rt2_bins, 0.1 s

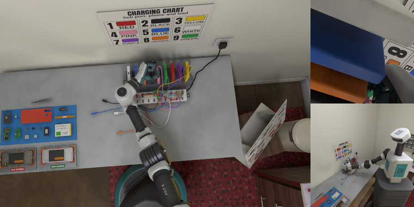R 550 -529 1004, -45 -85 -26, 85 -50 15, 0, tips 14 36 105, 19 56 108, 7 45 63, -10 43 56, -22 42 51. Base. Camera 283 -297 2091, 14 -10 -99, -63 -78 -1

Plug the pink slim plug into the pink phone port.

0 127 128 127 130 129 129 255 128 128 128 128 128 128 128 128 128 128 128 128 128 128 128 128 128 128
